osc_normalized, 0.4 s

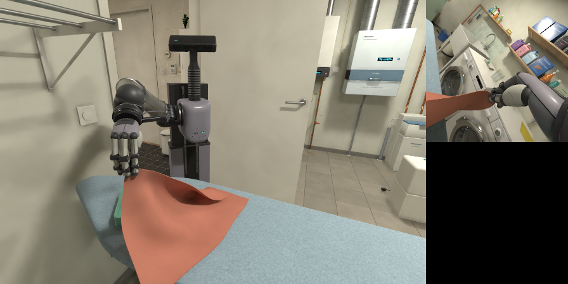R 723 -312 1087, 40 -5 -91, 91 -11 40, 0, tips 11 37 105, 18 43 106, 3 43 108, -11 38 102. Camera 1124 -288 1279, -88 33 -33, 34 94 1

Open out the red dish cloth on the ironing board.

[0.037, -0.037, -0.085, 0.006, -0.027, 0.022, 1.00, 0.000, 0.000, 0.000, 0.000, 0.000, 0.000, 0.000, 0.000, 0.000, 0.000, 0.000, 0.000]
